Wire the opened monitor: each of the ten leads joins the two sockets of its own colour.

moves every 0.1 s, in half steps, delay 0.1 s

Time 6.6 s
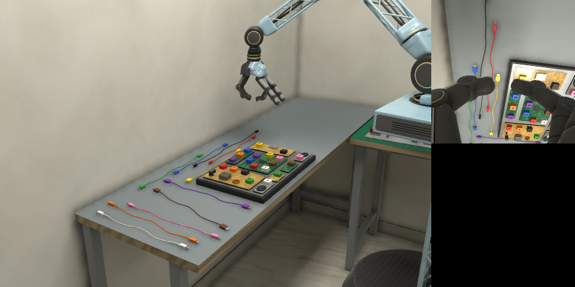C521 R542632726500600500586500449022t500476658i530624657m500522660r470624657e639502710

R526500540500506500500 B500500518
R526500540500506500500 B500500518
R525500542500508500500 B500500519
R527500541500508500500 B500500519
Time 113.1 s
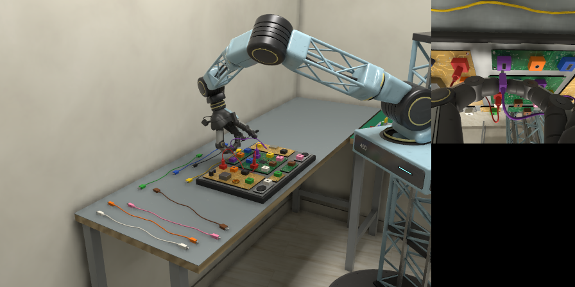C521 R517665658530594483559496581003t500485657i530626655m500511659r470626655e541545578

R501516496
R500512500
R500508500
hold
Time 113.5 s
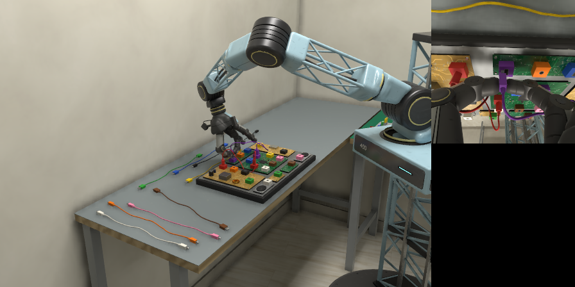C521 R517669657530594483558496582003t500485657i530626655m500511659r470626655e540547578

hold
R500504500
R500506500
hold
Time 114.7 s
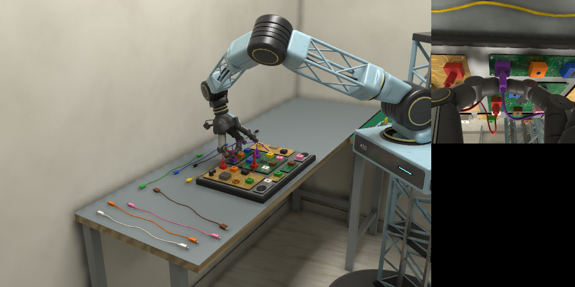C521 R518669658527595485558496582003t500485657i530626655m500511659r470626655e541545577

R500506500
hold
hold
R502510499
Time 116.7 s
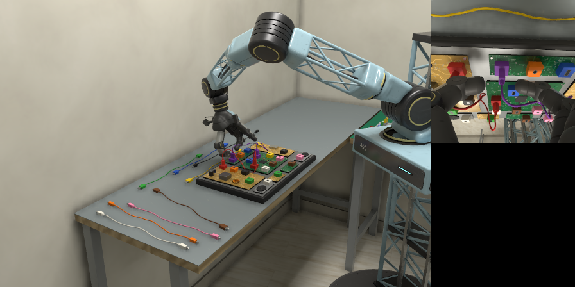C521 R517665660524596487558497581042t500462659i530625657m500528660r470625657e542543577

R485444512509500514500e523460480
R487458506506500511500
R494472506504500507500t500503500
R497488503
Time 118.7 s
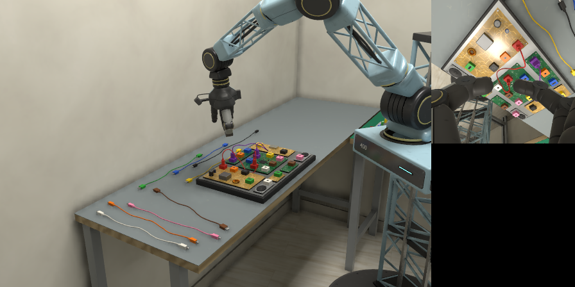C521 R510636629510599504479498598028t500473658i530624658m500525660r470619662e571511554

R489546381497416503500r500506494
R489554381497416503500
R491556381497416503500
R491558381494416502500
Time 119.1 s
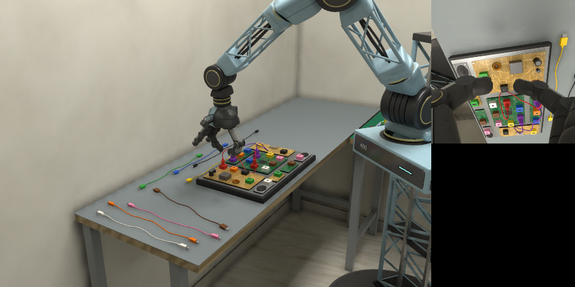C521 R508646604505600507426499567028t500473658i530624658m500525660r470618662e580505548

R489558381494416502500
R489560381494416502500e497506492
R491558381494416500500
R491558381494416500500
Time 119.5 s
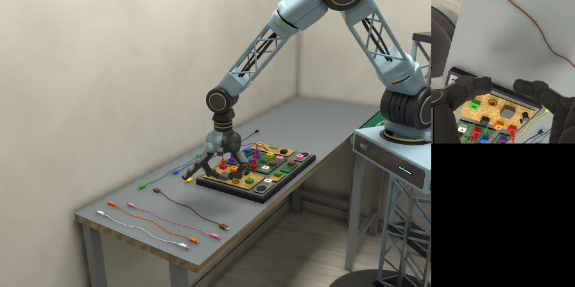C521 R506659578500600505400500510028t500473658i530624658m500525660r470619662e581505547

R490558385494418500500
R492558391496424499500
R492554410496438499500
R494548432496452499500
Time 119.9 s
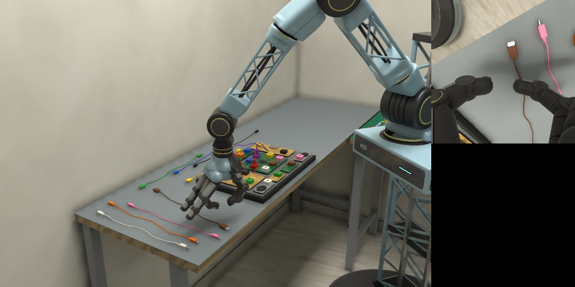C521 R505672552499600502414500449028t500473658i530624658m500525660r470619662e575511544

R496534463497472499500
R497522484497488499500
R501510496
R501504502498500501500
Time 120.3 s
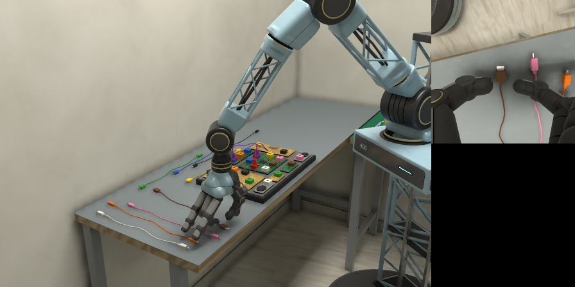C521 R504678547500600500422501437028t500473658i530624658m500525660r470619662e572514544

hold
hold
R501508504499496503500
R501516504498492505500
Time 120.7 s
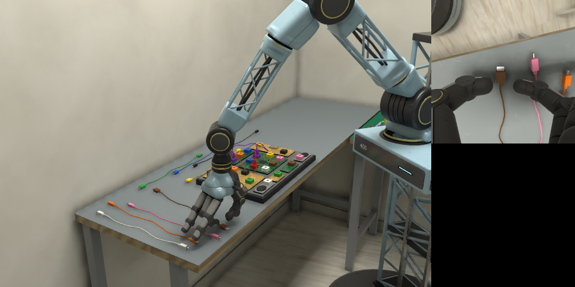C521 R504678547499600500423499436028t500473658i530624658m500525660r470619662e572514545

R501522504496490506500
R501522504495490504500e486506520
R503518503
R502510499
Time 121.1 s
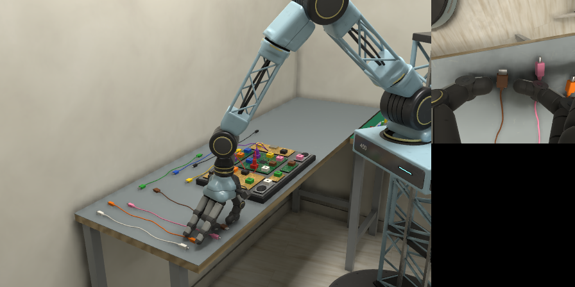C521 R505683548497600497427495432028t500473658i530624658m500525660r470619662e569516548

R499504498
Rr500506494
Rr500507493
hold
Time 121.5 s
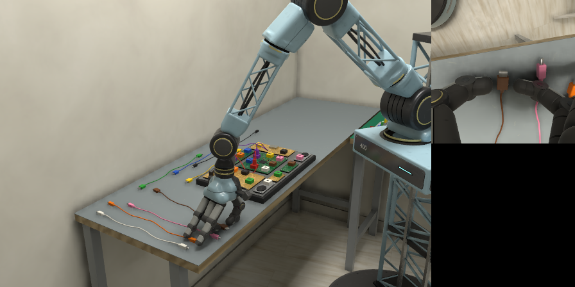C521 R505683547497600497427495432028t500473658i530624658m500525660r470620661e569516548

Rr500505495
Rr500503497
hold
Rt500503500m500497500r500505496
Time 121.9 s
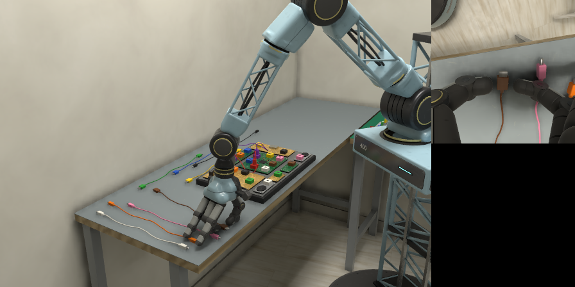C521 R505683547497600497427495432028t500473658i530624658m500525660r470620661e569516548

Rt500505500m500495500
Rm500495500
R500500500t500504500m500495500
Rt500503500m500495500
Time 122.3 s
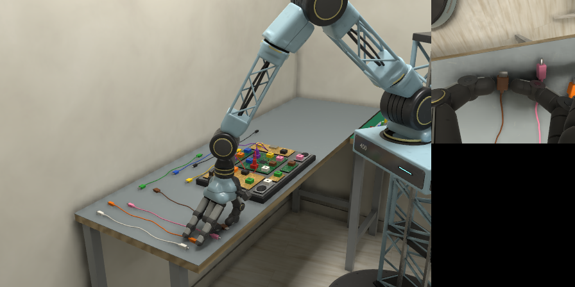C521 R505683547497600497427495432020t500477658i530624658m500520660r470623659e569516548

Rt500503500m500495500
Rt500503500m500495500
Rt500504500m500498500
Rt500500499m500498498
Rt500501498i500498502m500495497r500498501
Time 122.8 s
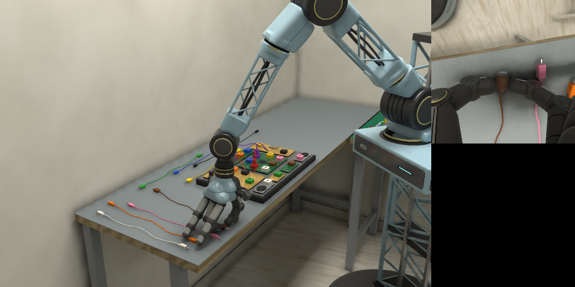C521 R505683547497600497427495432013t500479658i530624658m500516661r470623658e569516548

Rt500502498i500492506m500494497r500493505
Rt500503498i500490508m500494497r500491507
Rm500494498r500492506
Ri500492506r500494504
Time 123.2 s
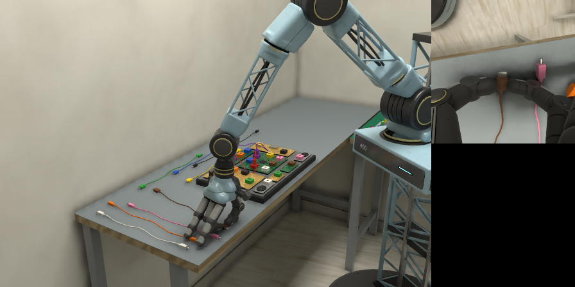C521 R504683547496600497427495432012t500479657i530617663m500515659r470616665e569516548

R503502501500500500500i500492505r500495504
Rt500504499i500492505
Ri500492505r500496503
Ri500503498m500494497r500503498
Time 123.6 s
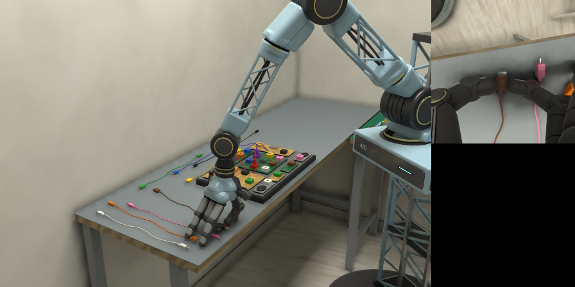C521 R504683547495600496427494432012t500479658i530607670m500515660r470612667e569515549

Rr500504497
Rr500504497
Ri500504497r500504497
Ri500504497r500504497
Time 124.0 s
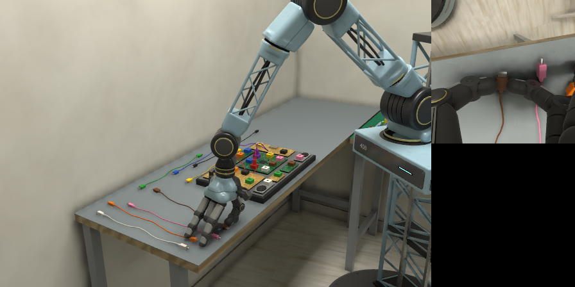C521 R505683548496600496427494432012t500480658i530610668m500515660r470616665e569515549

Ri500504497r500504497
Ri500504497
Ri500504497
hold
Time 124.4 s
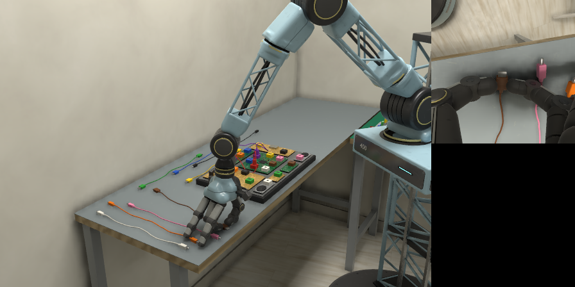C521 R505683547496600497427495432012t500480658i530616664m500515660r470620661e569516549

hold
R500494500i500510492r500502499
R503488501
R512474511500506500500
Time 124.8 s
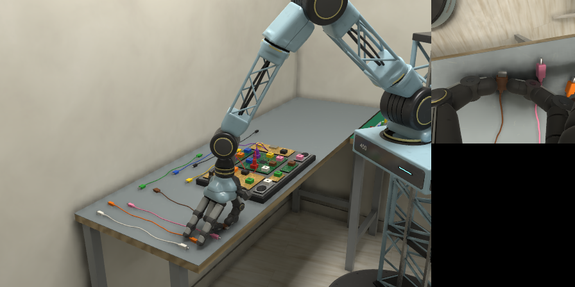C521 R505682547496600496427495432012t500480658i530624658m500515660r470622660e569515549

R525462523500512500500
R544454542501520497500
R563454559501530497500
R580464572503538497500
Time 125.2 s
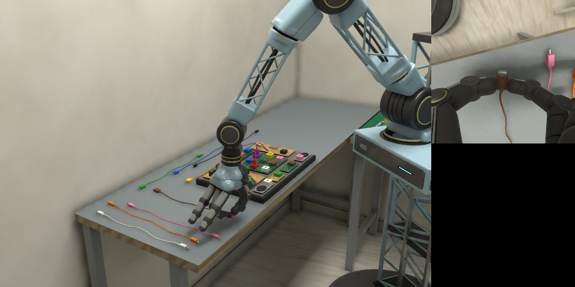C521 R512675554497600497420496440012t500480658i530626656m500515660r470621660e575509551

R591474581502544495500
R593488584502544495500e537468521
R585496581502542495500e525476523
R569506565501532496500e509488520
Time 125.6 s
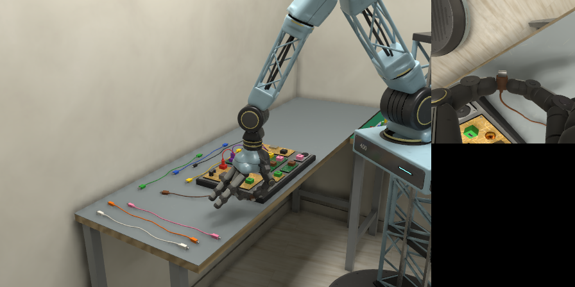C521 R532670573498600499404498472012t500480658i530626656m500515660r470621660e586498558

R549512549501524496500e498496518
R527516529e489504510
R511514513501504497500e489508504
R504510505
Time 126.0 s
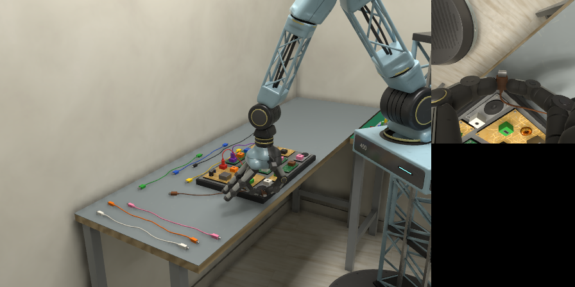C521 R539672580500600500402500482012t500480658i530626656m500515660r470621660e585498561

hold
hold
hold
R500504500
R501508502
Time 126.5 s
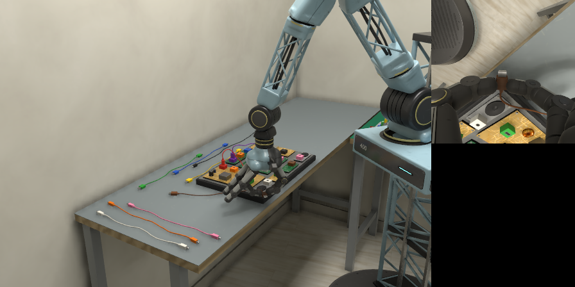C521 R539673580500600500402500483012t500480658i530626656m500515660r470621660e584499561

R499512504498500501500
R501516504496500501500
R501520504487502500500e476506548
R501520504481502500500e473508569
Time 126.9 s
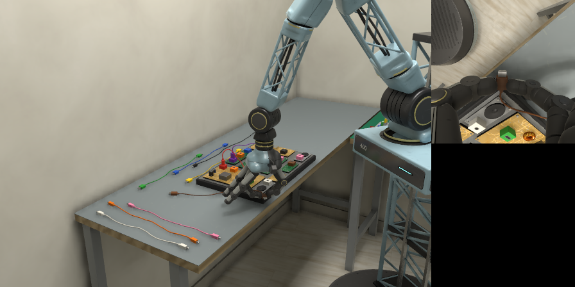C521 R539676581500600498402500483012t500480658i530626656m500515660r470621660e580500566

R499516504475500500500e475508581
R501512504471500502500e476510582
R499514504469502502500e474516583
R499516504468502500500
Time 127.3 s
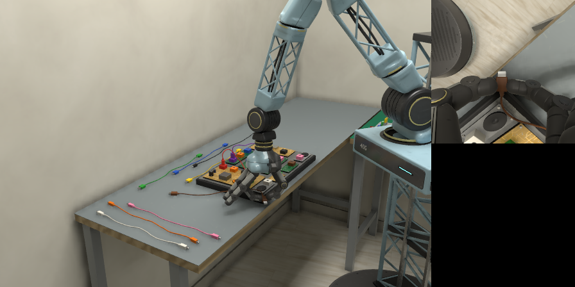C521 R540678580500599483401497483011t500480657i530626656m500515659r470621660e576501578

R499512503471502502500
R499506503479502501500
R497502503487502500500
R499500503494500500500
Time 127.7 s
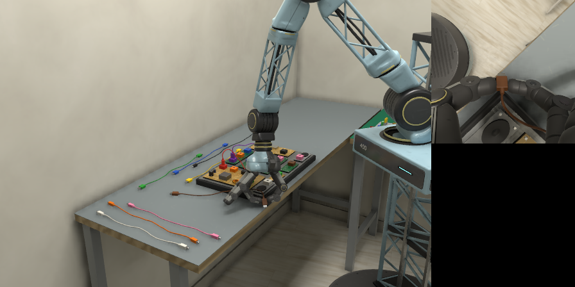C521 R540681580499593464401494485012t500479658i530626656m500515660r470621660e571505593

R499500503496500501500
hold
hold
Rt500501500i500498501m500498499r500502498
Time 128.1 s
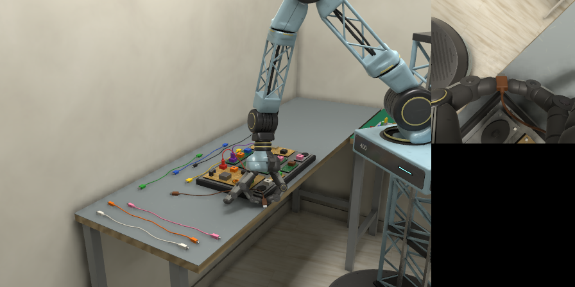C521 R539681580499593462401493486012t500479658i530626656m500515660r470621660e571506595

R500498500t500509496i500497503m500487493
R501496496502500499500t500517490i500494505m500475483r500498501
R503486484513498500500t500524485i500493506m500466474r500495504
R506478475523498499500i500493506r500493505e532470434
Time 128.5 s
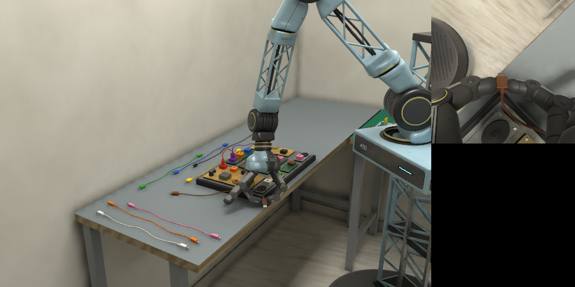C521 R540680580499593463401494486010t500481657i530622659m500514659r470618663e573504591

R505476473525498500500i500492506m500466475r500495504e535470431
R505482477523498500500i500492506r500497502e532476432
R502484482521500499500i500492506r500499501e529482431
R502484480521500499500i500492505e527486425
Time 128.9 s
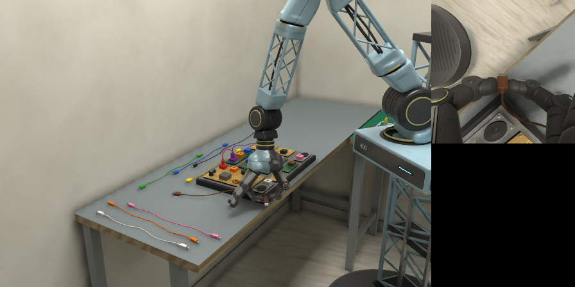C521 R541676575500598480401496483010t500481657i530613667m500515659r470608670e580499578

R504484482521498499500i500492505e528490421
R503486484521498499500e528492421
R503488484521500499500i500494504e526496423
R501492489517500500500e520500442
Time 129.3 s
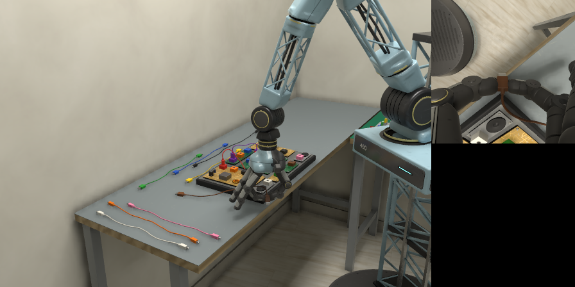C521 R541673572500600492402499483010t500481657i530605672m500515659r470608670e584497566

R501496496
Ri500500499r500499500
hold
Ri500501499r500499501
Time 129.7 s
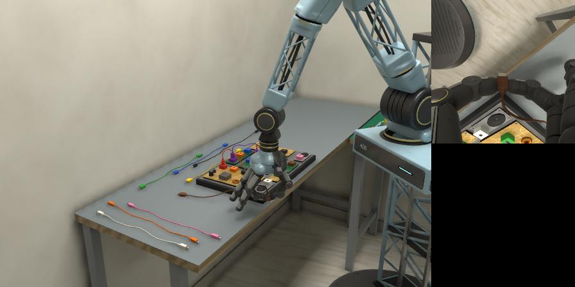C521 R542672571500600500402500483010t500481657i530601674m500515659r470608670e587497559

Ri500506496r500507495
R500500500i500519487r500517487
Ri500520486r500514489
Ri500518487r500513489
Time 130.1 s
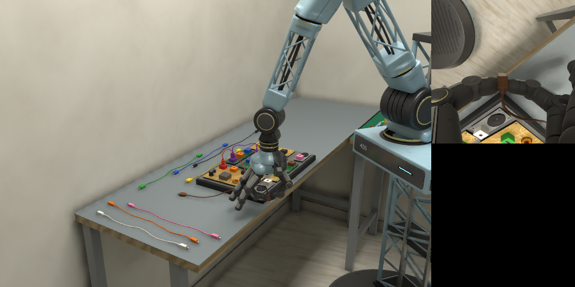C521 R542672571500600500402500483010t500481657i530612667m500515659r470617663e587497559

Ri500510491
hold
hold
hold
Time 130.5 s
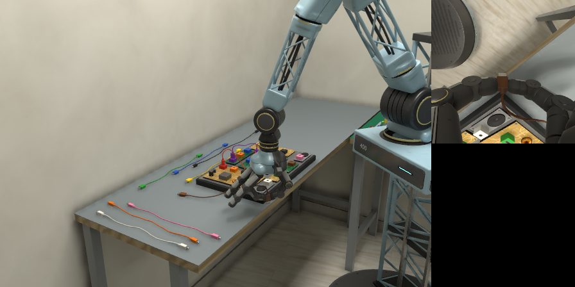C521 R542672571500600500402500483010t500481657i530625657m500515659r470626656e587497559

hold
hold
R492488503500504500500
R482470508500508500500
R467446516500516500500
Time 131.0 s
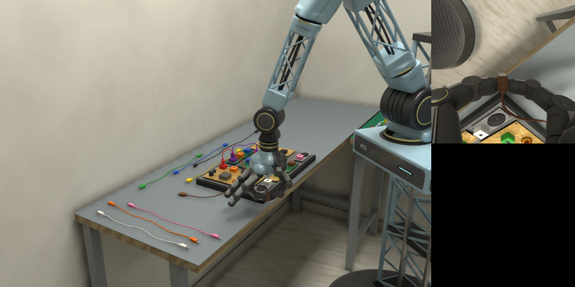C521 R541671571500600500401500484010t500481657i530626655m500515659r470626656e588497558

R455424522500524500500
R440406527500530500500
R431396532501532497500
R418398539501532497500
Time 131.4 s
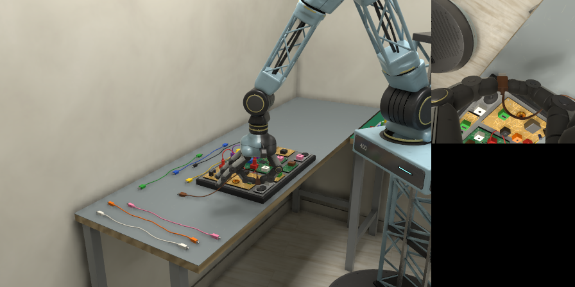C521 R532656576499600499400499500010t500481657i530626655m500515659r470626656e596492558

R409408542502532499500
R400420547500530500500
R392428550500528500500e457524492
R387434552500528500500
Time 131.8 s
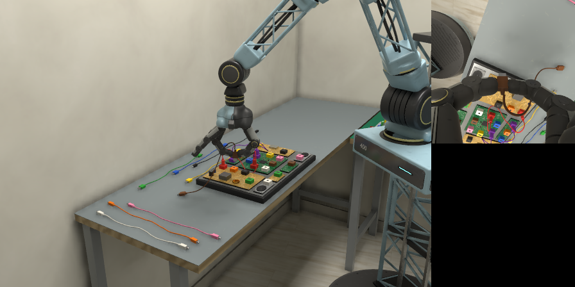C521 R510634585500600499403500525010t500481657i530626655m500515659r470626656e594493557

R386438550502528499500
R385440552500528500500
R387444552501530502500
R396448548501528502500
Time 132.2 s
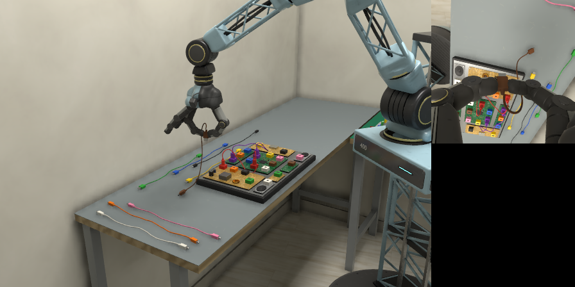C521 R486621596501600500411501545010t500481657i530626655m500515659r470626656e580502558

R412450541501524502500
R438452530501520502500
R463456517501514502500
R485468505501508502500
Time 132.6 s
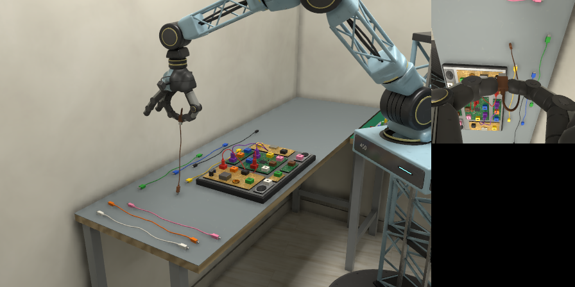C521 R470612603501600500419501558010t500481657i530626655m500515659r470626656e572508560

R494478502498504501500
R500490500498502501500
hold
hold
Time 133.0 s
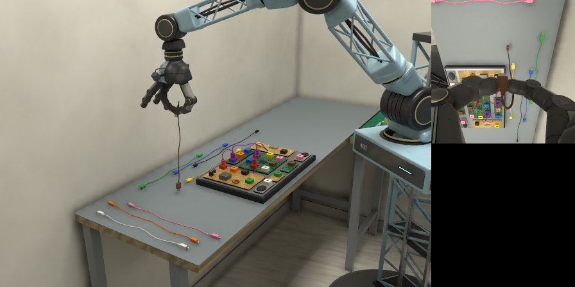C521 R468606603500600499421501562010t500481657i530626655m500515659r470626656e572508561

R501500502
R501494504
R506486504500502500500
R508474506500504500500e511494494
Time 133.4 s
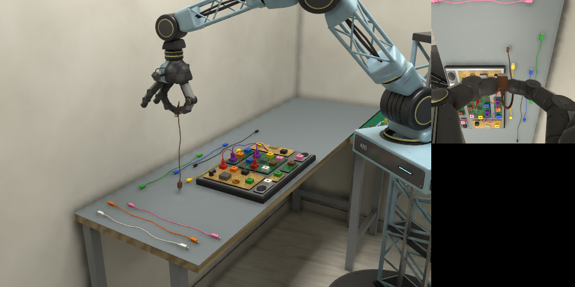C521 R469606604500600500422500562010t500481657i530626655m500515659r470626656e573507562

R513464508502506499500
R522460514502508499500
R531458521500510500500
R543458532500512500500
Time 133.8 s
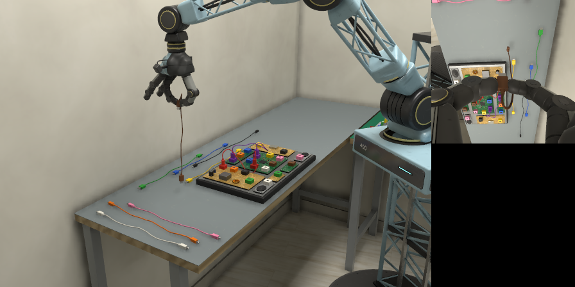C521 R471599606500600500424500565010t500481657i530626655m500515659r470626656e575505561

R554458539500514500500
R566456545500518500500
R575456552500520500500
R586458559499522498500
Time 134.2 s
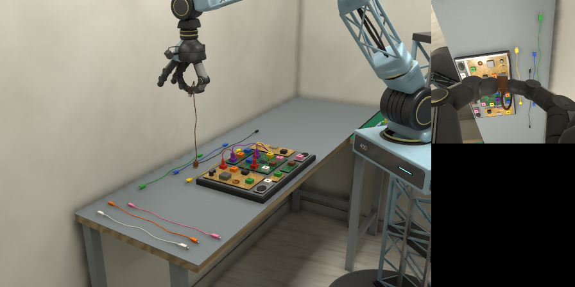C521 R484589615499600500433499574010t500481657i530626655m500515659r470626656e588495565

R595462567501526497500e563462516
R604472574501528497500e565462518
R611482578499528498500e567464523
R616492585499528498500e569466527
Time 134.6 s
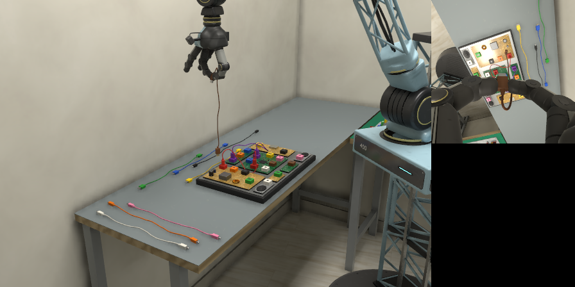C521 R505582630500600500448499586010t500481657i530626655m500515659r470626656e602486570

R621498587501530497500e568468532
R620500585502530499500e568470532
R620500585502530499500
R621500587501530497500
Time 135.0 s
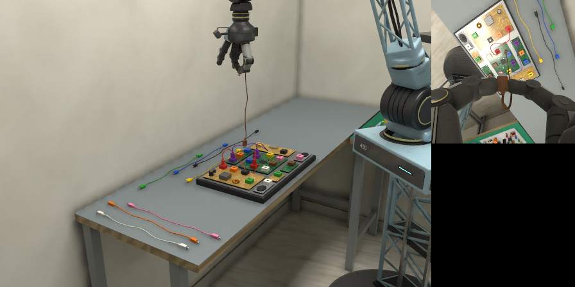C521 R527582646499600500466500594010t500481657i530626655m500515659r470626656e614481575

R624498589501530497500
R623498587501530497500
R623500587499530498500
R621504587499530498500e539494527
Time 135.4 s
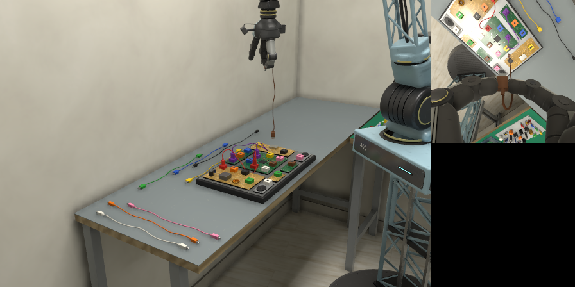C521 R552582664499600500487500599010t500481657i530626655m500515659r470626656e629477584

R619506586501528497500e528496520
R611512578501526497500e509498514
R601516573501524497500e484502510
R588524565501522497500e464506506
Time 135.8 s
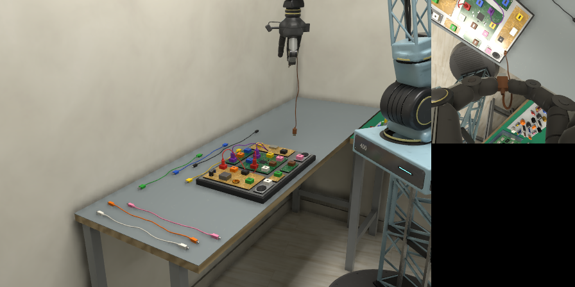C521 R580584684499600499510501599010t500481657i530626655m500515659r470626656e634476590

R577528558503518497500e456508509
R571532552502516499500e452510514
R565538547502514499500
R562544544502514499500
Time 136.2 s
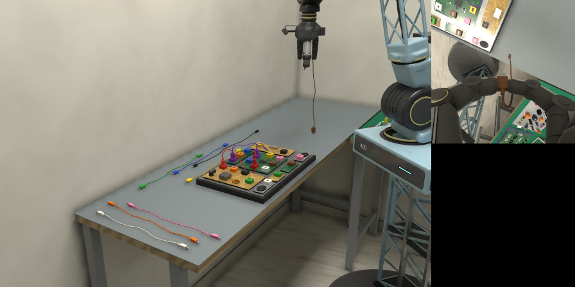C521 R594589694500600500522500597010t500481657i530626655m500515659r470626656e627477592

R552552535501514497500
R540558524502512499500
R520562510502508499500
R507562496
